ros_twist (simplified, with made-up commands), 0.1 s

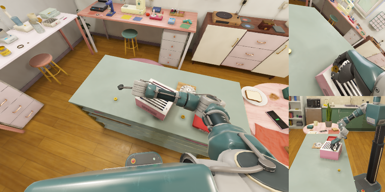R 520 -12 131, 0 1 -100, 98 -18 0, 18, tips 16 27 124, 24 60 126, 6 61 125, -10 40 61, -21 39 55. Base. Head -5 58. Camera 122 -8 728, 53 -4 -85, -9 -100 0

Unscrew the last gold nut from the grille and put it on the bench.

twist: {linear: {x: 0.000, y: 0.007, z: -0.001}, angular: {x: -0.02, y: -0.02, z: 1.86}}
gripper: {position: 0.003}
thumb: {thumb_x: 0.000, thumb_y: 0.000, thumb_z: 0.000}
index: {index_x: 0.000, index_y: 0.000, index_z: 0.000}
middle: {middle_x: 0.000, middle_y: 0.000, middle_z: 0.000}
ring: {ring_x: 0.000, ring_y: 0.000, ring_z: 0.000}
little: {little_x: 0.000, little_y: 0.000, little_z: 0.000}
cmd_vel: {linear: {x: 0.000, y: 0.000}, angular: {z: 0.00}}
head: {pan: 0.00, tilt: 0.00}
